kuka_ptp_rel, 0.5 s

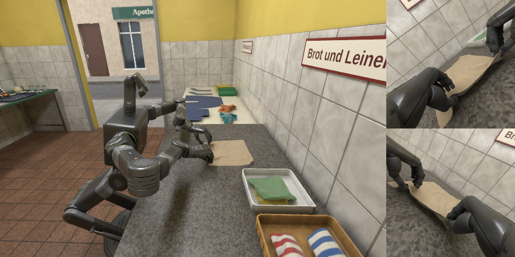R joints 122 60 -118 140 -157 48 -86, 467 -112 37, 35 30 -89, 84 31 44, 0, tips 13 42 124, 21 49 125, 5 49 126, -13 47 122, -28 49 109. L joints 100 46 -94 138 24 -73 88, 477 63 35, 40 -19 -90, -86 25 -44, 19, tips 15 -30 124, 21 -63 125, 4 -63 125, -12 -64 122, -28 -65 109. Torso joints 171. Base. Camera 382 -972 604, 1 91 -41, 100 -3 -3

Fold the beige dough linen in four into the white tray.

R: PTP_REL {A1 -0.06, A2 -0.01, A3 -0.01, A4 -0.02, A5 -0.07, A6 -0.01, A7 0.02}
L: PTP_REL {A1 -0.04, A2 4.47, A3 -1.56, A4 1.07, A5 -1.24, A6 3.53, A7 -0.46}
L: GRIP(18.6)
